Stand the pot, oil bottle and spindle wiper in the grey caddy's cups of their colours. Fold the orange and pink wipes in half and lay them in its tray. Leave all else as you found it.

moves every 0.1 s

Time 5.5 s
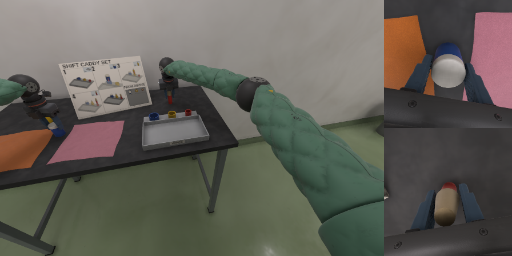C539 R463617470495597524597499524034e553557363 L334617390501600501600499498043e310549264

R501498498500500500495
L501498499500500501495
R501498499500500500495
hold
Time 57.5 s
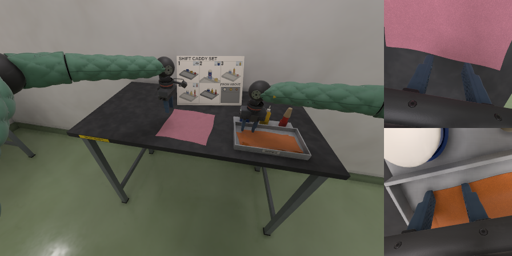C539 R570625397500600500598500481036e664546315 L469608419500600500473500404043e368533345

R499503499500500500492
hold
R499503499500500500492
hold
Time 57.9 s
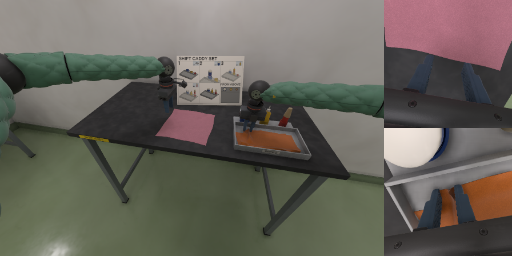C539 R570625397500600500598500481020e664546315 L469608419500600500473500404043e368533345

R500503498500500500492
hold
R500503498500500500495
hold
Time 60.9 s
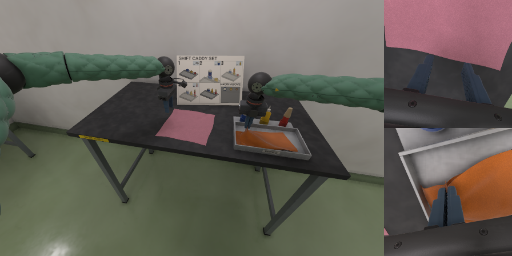C539 R566615391500600499598500481002e664542314 L469608419500600500473500404043e368533344

R494503498
R489508498
R491511499e490504512
R496511500
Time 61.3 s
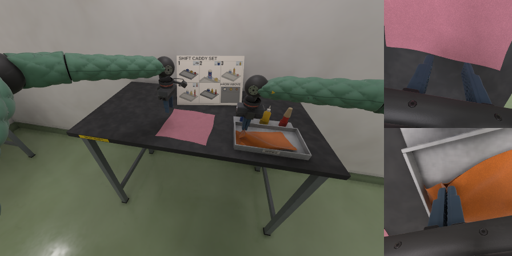C539 R563618391501600499598499481002e663543316 L469608419500600500473500404043e368533344

R500510499
R503508499501500500540
R503504499501500500540
R500501499500500500540
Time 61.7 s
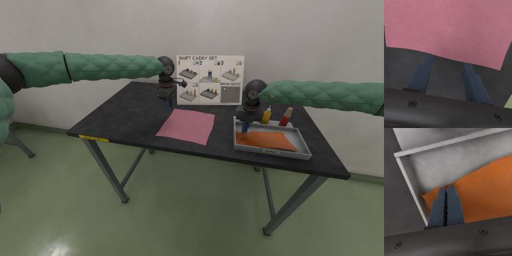C539 R564622391500600500598500481008e663544315 L469607419500600500473500404043e368533344

R499499499500500500535
hold
hold
R499497499
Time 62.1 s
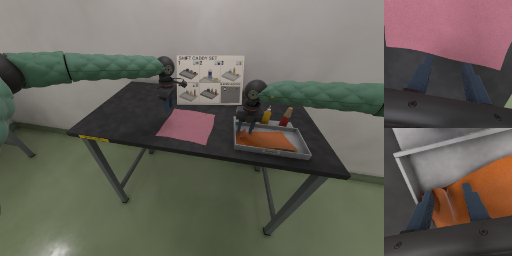C539 R564622391500600500598500481043e663544315 L469607419500600500473500404043e368533344

R500489499
R502480499
R508472498
R513468496
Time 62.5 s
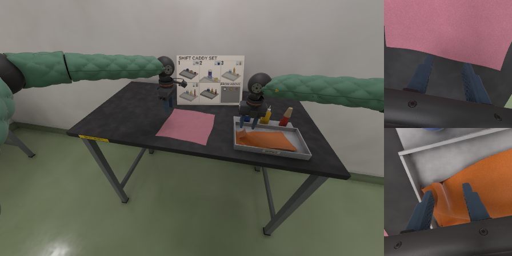C539 R566613391500600500598500481043e665542313 L469607419500600500473500404043e368533344

R513473496e505492493
R511481497e502492496
R505489498e499497501
hold
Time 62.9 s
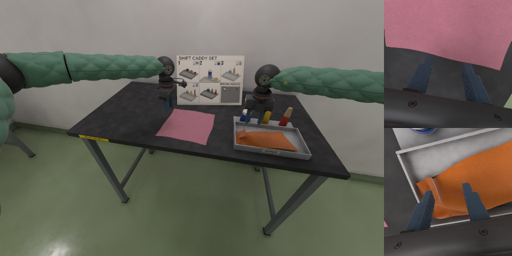C539 R570607390500600500598500481043e667539310 L469607419500600500473500404043e368533344

R499498500
hold
R501499499500500500495
R509500498
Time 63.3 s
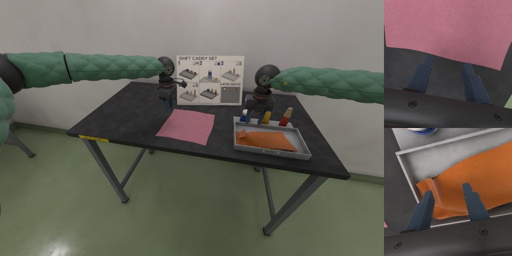C539 R571608390500600500598500481043e668539309 L469608419500600500473500404043e368533344

R520503497500500500487
R532506497
R541508497500500500491
R547509496e516507476
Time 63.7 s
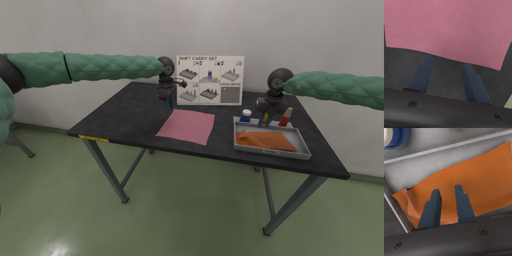C539 R586611389500600500598500481021e674542301 L469608419500600500473500404043e368533344

R547510496500500500492
R544513496
R538518497
R524521498
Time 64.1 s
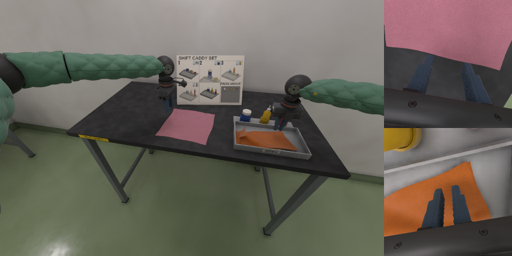C539 R603617388499600500598500481013e680545290 L469607419500600500473500404043e367533344

R510521499
R501517499
R500511499e496501508
R504505496e498501504
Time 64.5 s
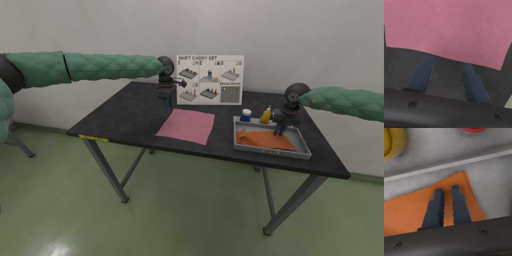C539 R605624388500600500598500481013e681547289 L469607419500600500473500404043e367533344

R509501493e501501498
R512501492e502503496
R512501493
R511501493
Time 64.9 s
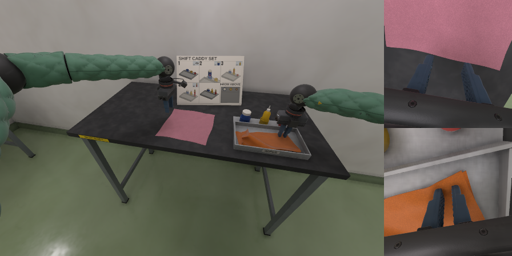C539 R610625386500600500598500481013e683548285 L469607420500600500473500404043e368533345

R511501492
R511501492
R509499494
R505492496
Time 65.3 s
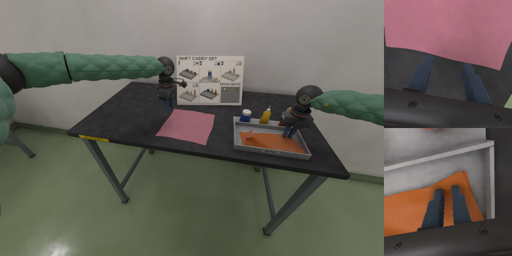C539 R614624384500600500598500481013e685548281 L469608420500600500473500404043e368533345

R501482498
R492471498
R484464497
R479465497
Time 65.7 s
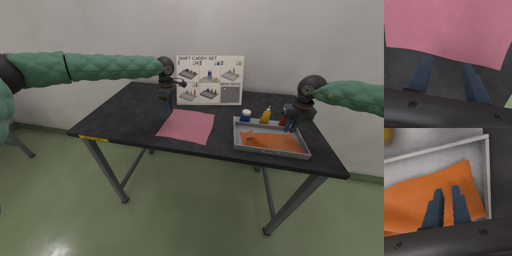C539 R610613383500600500598500481013e685546280 L468607419500600500473500404043e367533344

R479470497e492489516
R483478497
R489485498
R494492498
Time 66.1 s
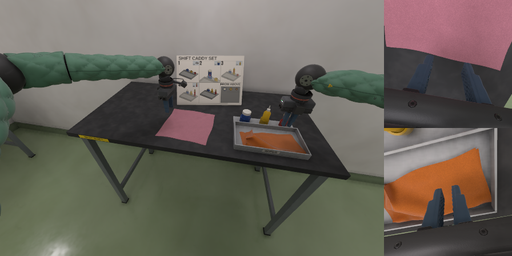C539 R604605382500600500598500481013e684542283 L469607419500600500473500404043e368533344

R497496499
hold
hold
R506506499 L510499496
R513513500 L523499492500499500495
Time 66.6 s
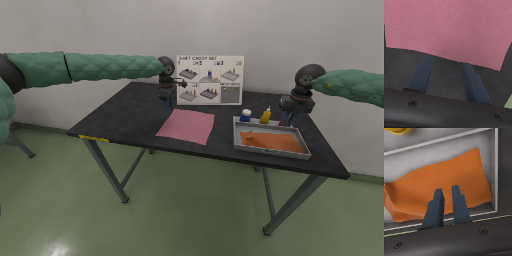C539 R605605383500600500598500481013e684543283 L470607419500600500473500404043e369533345

R518517501 L537500487e528500516
R518516501 L546500485500499500490e533500518
R515514501 L549500484500498500500e536503519
R511511500 L550500483500498499495e539503519
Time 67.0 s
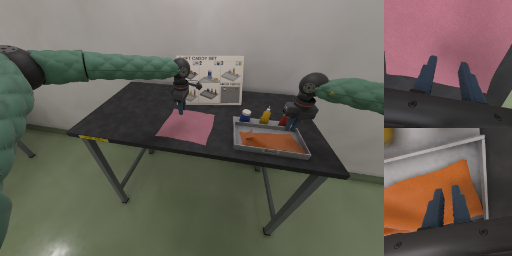C539 R612613383500600500598500481013e685545280 L489608413500600500475500403033e380532351

R506505499 L549500483e541501518
R501500499 L550499483501499500495
L551499483
L551500483500499499496e544505515
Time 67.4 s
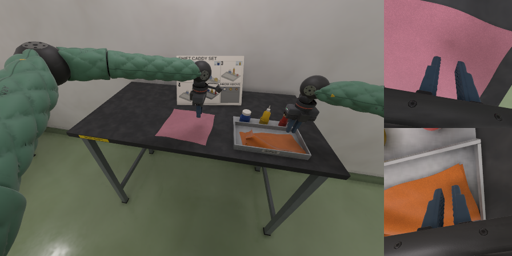C539 R614615383500600500598500481013e685546279 L511609407499600501477500403023e395531358

L551500483500498499500e547504514
R499498499 L551499483500498500495e549504513
L552499482e551507512
L551500483500499499496e548505509
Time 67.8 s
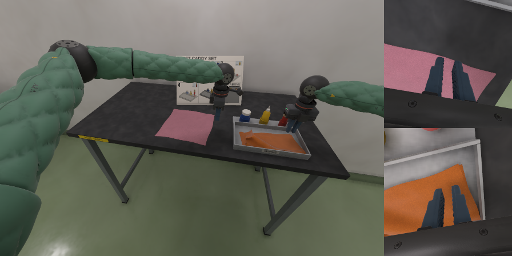C539 R614615383500600500598500481013e685546279 L533609400499600500479500402014e414531362

L551500483500499499500
L549499484
L549500483500499500500e550507504
L544499485501498500497e547505502
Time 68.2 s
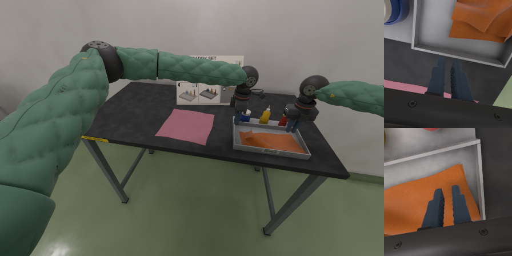C539 R614615383500600500598500481013e684546279 L555610393500600500480500402010e433532365

L533498488e537507501
L521499492e525507500
L509499496500500499500
hold
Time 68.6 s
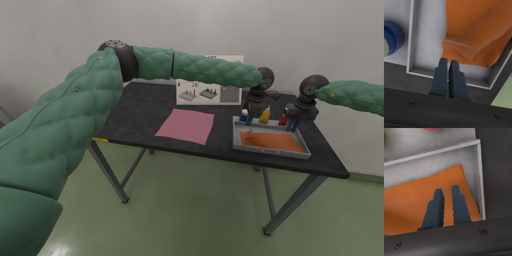C539 R613615384500600500598500481013e684546280 L565610390500600501481500402005e442531365

hold
L499498499
hold
hold
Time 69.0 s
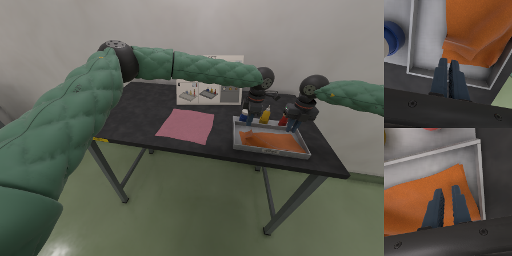C539 R613615383500600500598500481013e684546279 L565610390500600500481500402005e443532365

R500505499 L501509498
R500512499 L503520498
R500515499 L504524498
R500514499 L503522498e513519502
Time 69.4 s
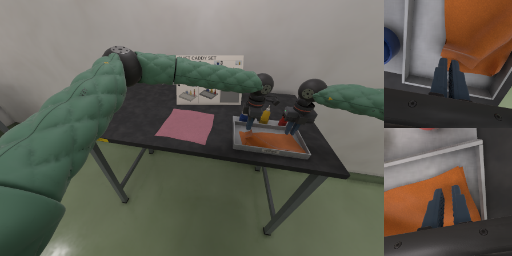C539 R614619384500600500598500481013e684547280 L567617390500600500481500402005e444536366

R499512499 L500517498e508513501
R499509498 L499513498e508513501
R499506499 L498510499e507513501
R499505499 L498509499e507513501
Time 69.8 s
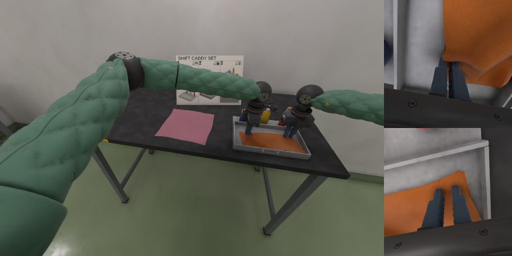C539 R614624383500600500598500481013e684549280 L567624390500600500482500402005e445540366

R499504499 L495504501500500500497e504510501
L491502503e500508501
L489502504e498507501
L488502504500500500507e497507501
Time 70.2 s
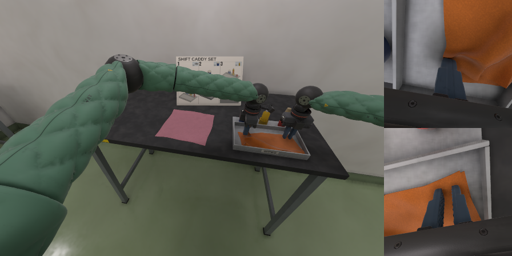C539 R614625384500600500598500481013e684549281 L565625391500600500481500402000e443541367

L488502504e496504500
L488502505
L489502504
R500502499 L489501504
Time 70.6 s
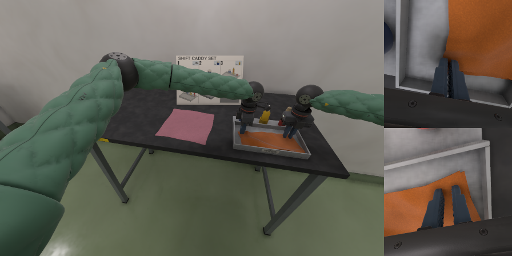C539 R614624384500600500598500481013e684549281 L561624393501600500481500402004e440540367

R500496499500500499500e498498505 L492492503
R500487499e498494504 L496481500
R499477498 L501469495
R498470497 L504464491
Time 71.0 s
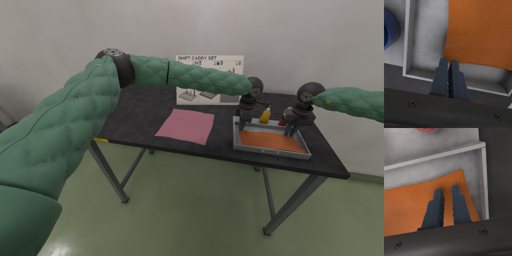C539 R614620383501600500598499481013e684547279 L560618392500600500482500402004e438536365

R498474498 L506469492
R499482499 L504480493e510494499
R499492500 L502490497
R499497500 L500496499
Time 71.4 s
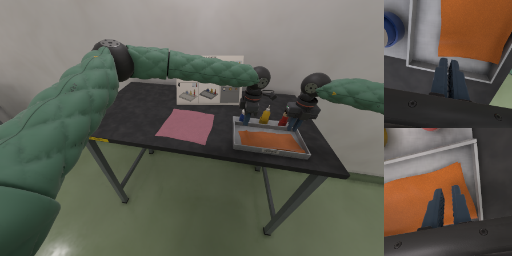C539 R614613384501600500598499481013e684545279 L562609391500600500481500402004e439531365

hold
hold
hold
hold
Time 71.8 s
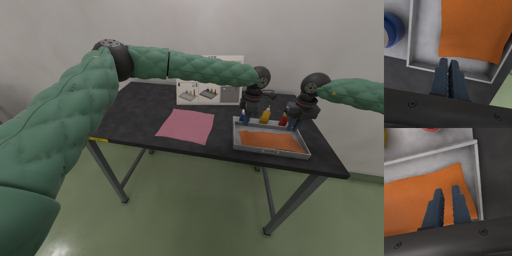C539 R614613383501600500598499481013e684545279 L562609390500600500481500402004e439531365

hold
hold
L499498499
hold
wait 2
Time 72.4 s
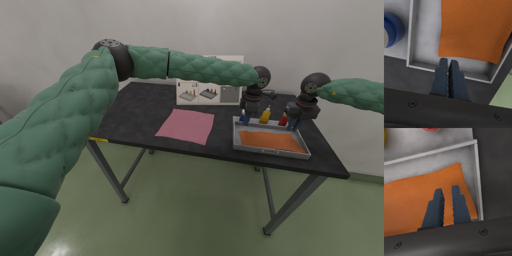C539 R614613383501600500598499481013e684545279 L562609390500600500481500402004e439531365

R490498501500504500500 L489499502500500500504
R481497503500509500504 L477498506500501500507
R470497506500513500500 L463498510e474503500
R463496507500516500506 L454498513500501500505e466504499
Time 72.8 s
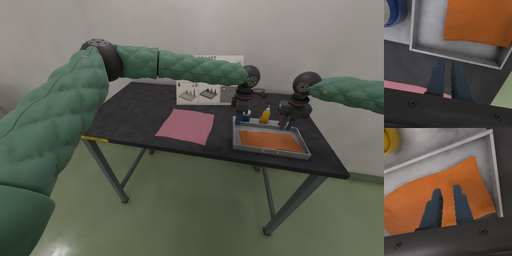C539 R605613386500600500594500467019e682544284 L550609394500600500480500402016e431531365

R460496507500518500500 L450497514e464505498
R461496507500519500503 L450498513499501500504e462504496
R461496508501519500500 L450497514500501500500e463504495
R461496508501518500503 L450498514500501500505e463506494
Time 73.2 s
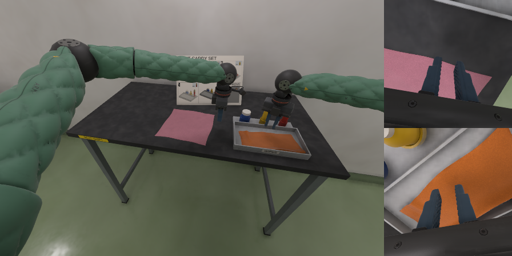C539 R589612389501600500582500442025e676542296 L530608400500600500479500402025e413530362

R460497508500519500500 L449498514500501500500e464507493
R460496508500519500500 L449498514500501500505e466506492
R460496508500518500500 L449498514500501500500e467506491
R461496508501518501505 L450498514500501500505e467507490
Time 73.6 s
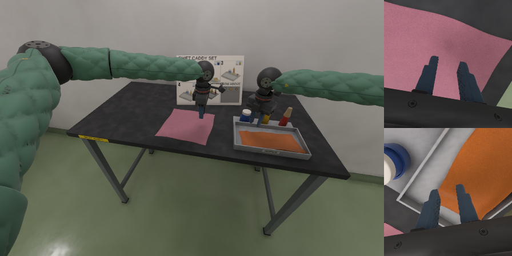C539 R572610393501600500563499422030e668540308 L509608406501600500477500403035e395531357

R460497508501519501500 L449497514500501501500e468506489
R461496507500519500503e472496532 L450497513500502501504e471506489
R460496507500519500500e470496532 L449498514e470507488
R460496508500518500503e470498531 L449498514500501500504e472507488
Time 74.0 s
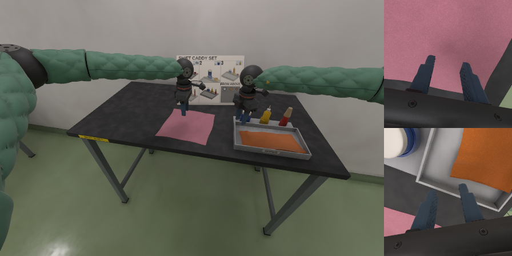C539 R555610396500600500538500408036e658538320 L487608412500600500475500403043e380532351

R459497508500518500500e469500531 L451498514e475506488
R461497508501518500500e469500529 L458498512500501500500e481506490
R460496508501519500500e468501528 L468498508
R461496508500519500505e466501528 L478497505
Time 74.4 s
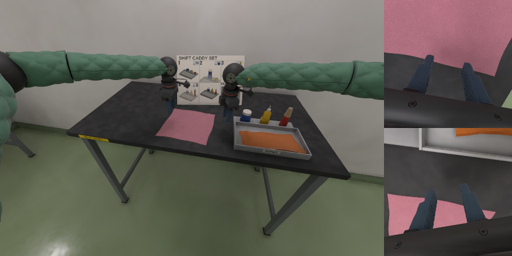C539 R539609400501600500511500401041e646536331 L472607417501600500474500403043e369532345

R460496508500519500500e465499527 L489498502
R462497508501518500503e465499525 L497499500500500500503
R463496507501517501500e466501523
R467497506500516501500e469502520
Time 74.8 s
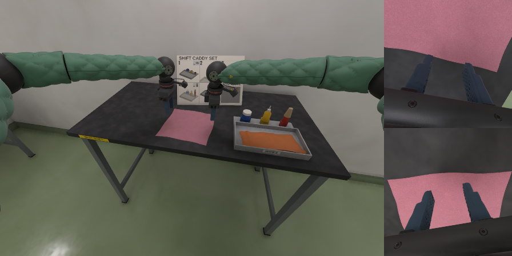C539 R523608403500600500485500401044e633534340 L470608417501600500474500403046e368533344

R474497505500513500500
R483497503501508500500
R492498501501504500500
R498498499 L501498499
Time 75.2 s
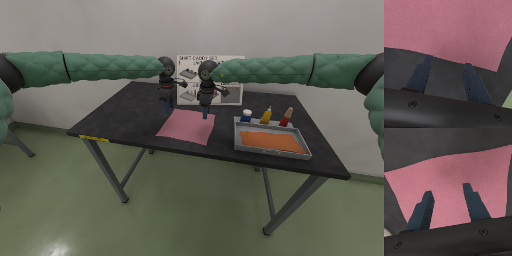C539 R517608405501600500474500403044e626533344 L470608417501600500474500403046e368533344

hold
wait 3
R501499499
R502499499 L502499499
hold
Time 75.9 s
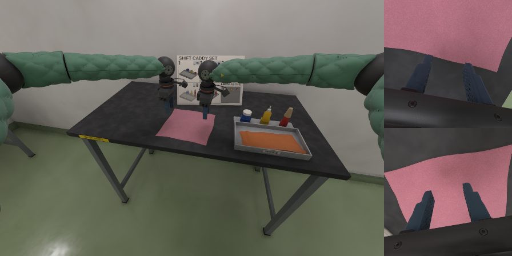C539 R517608405501600500474500403044e626533344 L470608417501600500474500403046e368533344

hold
hold
R501510499500500501500 L500510499
R501523500 L501522500501500501500
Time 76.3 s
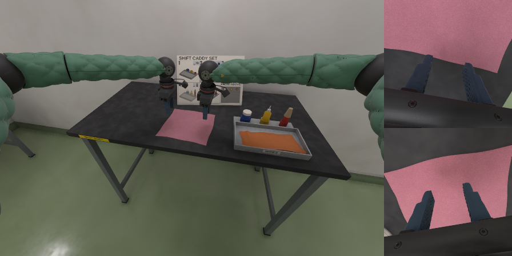C539 R517609405500600500474500403044e627534344 L470609418501600500474500403046e368534344

R502533501 L501533501
R502534501 L501534501e509519508
R501527499 L501527500
R500517499 L501517498
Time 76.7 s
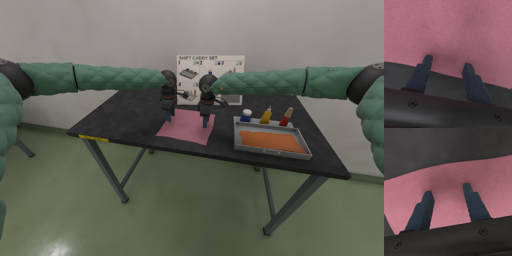C539 R517623405500600500474500403044e626541345 L470623418500600500474500403046e370539345

R500512498 L501512498
R501510498 L500510498
R501506499 L500506499
L500503499500500500497
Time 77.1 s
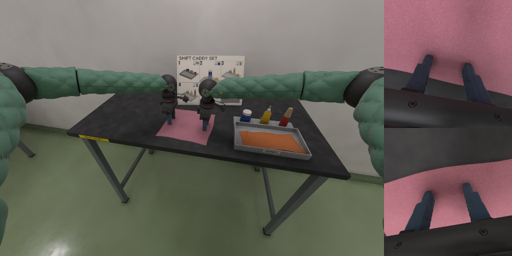C539 R517627406500600500474500403044e626544346 L471627419500600501474501403046e370542347

hold
R501503500500500500492 L500503499500500500492
hold
L500503500500500500492
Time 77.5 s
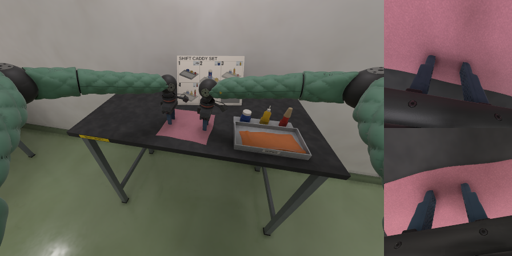C539 R517627406500600500474500403037e626544347 L470627419500600500474500403039e370542347

R501503499500500500492
L500503499500500500492
R500503499500500500492
L500503499500500500492
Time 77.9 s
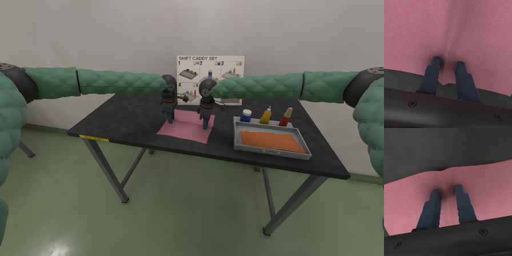C539 R517627406500600500474500403022e626544347 L470627419500600500474500403024e370542347

R501503499500500500492
L500503498500500500493
R501503499500500500493
L500503498500500500496
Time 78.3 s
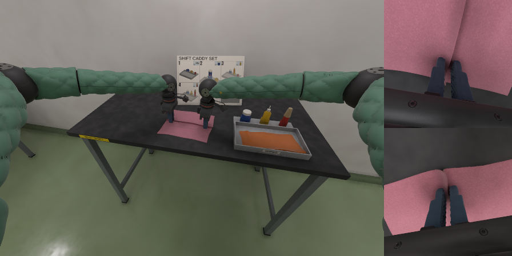C539 R517627406500600500474500403007e626544346 L470627419500600500474500403011e370542347

R501503499500500500497
L500503498500500500497
R500503498500500500497
hold
